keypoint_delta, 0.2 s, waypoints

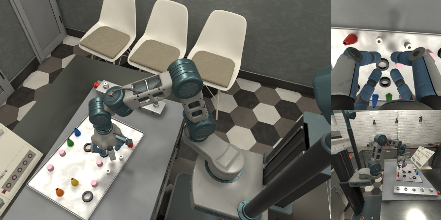R -177 886 463, 0 100 0, -93 0 -37, 33, tips 0 -26 158, 26 0 158, 0 26 157, -26 0 157. Base. Camera 993, 4 79 61, 100 -5 0

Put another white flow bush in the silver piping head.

R491512437504500502496501499t500499499i500500500m500500500r499500500 B500500500
